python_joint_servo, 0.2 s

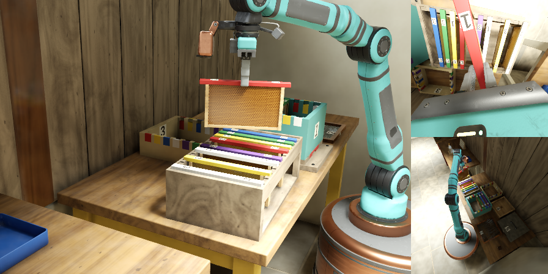R joints -39 19 60 0 101 38, 663 486 365, 0 0 -100, -2 100 0, 19. Camera 674 1708 609, 7 -94 -32, -100 -9 3
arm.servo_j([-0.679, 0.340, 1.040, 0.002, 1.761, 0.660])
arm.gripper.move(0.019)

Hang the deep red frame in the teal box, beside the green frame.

arm.servo_j([-0.633, 0.223, 1.202, 0.001, 1.719, 0.448])
arm.gripper.move(0.000)
